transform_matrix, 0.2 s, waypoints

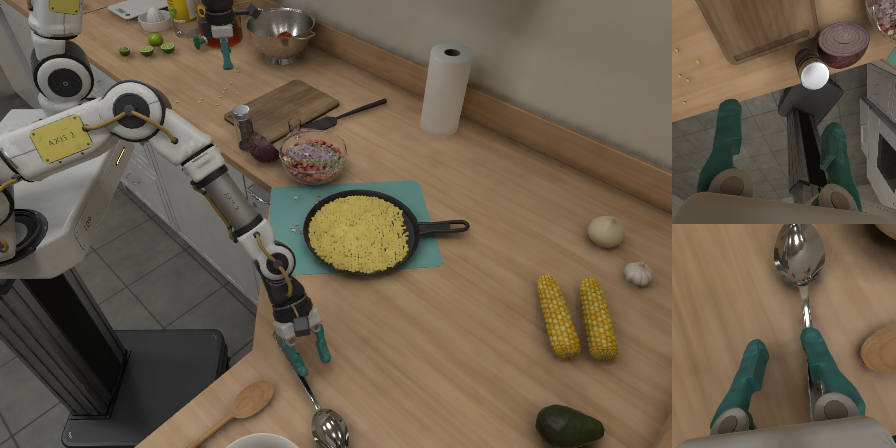R 568 -311 50, 32 -55 -77, -83 -55 5, 31. L 346 415 250, 0 0 -100, 21 -98 0, 72. Camera 601 -722 824, 1 69 -72, 100 -1 0
right matrix: 0.453 -0.831 0.323 0.568 -0.621 -0.554 -0.554 -0.311 0.639 0.051 -0.767 0.050; gripper: 0.031
left matrix: 0.979 0.205 -0.001 0.346 0.205 -0.979 -0.001 0.415 -0.001 0.001 -1.000 0.250; gripper: 0.072

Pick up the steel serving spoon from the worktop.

right matrix: 0.453 -0.831 0.323 0.568 -0.621 -0.554 -0.555 -0.311 0.640 0.051 -0.767 0.051
left matrix: 0.979 0.205 -0.001 0.346 0.205 -0.979 -0.001 0.414 -0.001 0.001 -1.000 0.250
